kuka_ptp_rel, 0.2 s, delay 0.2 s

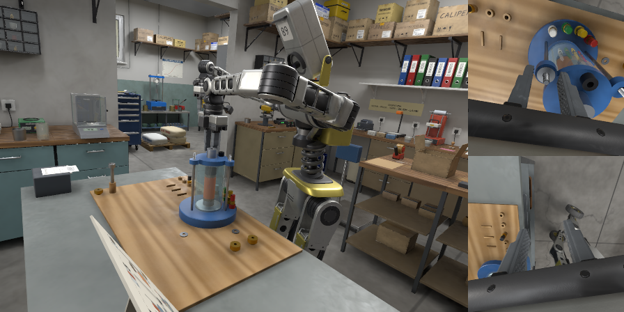R joints 106 70 -87 104 -79 107 -94, 400 -349 1151, 0 0 -100, -76 -65 0, 47. L joints 105 26 -100 100 -77 84 97, 424 68 1075, 0 0 -100, -42 91 0, 33. Torso joints 484. Base. Camera 573 960 1301, -25 -93 -26, -97 23 9

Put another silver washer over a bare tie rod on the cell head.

L: PTP_REL {A1 1.00, A2 0.20, A3 0.81, A4 -0.06, A5 1.06, A6 1.15, A7 -0.14}
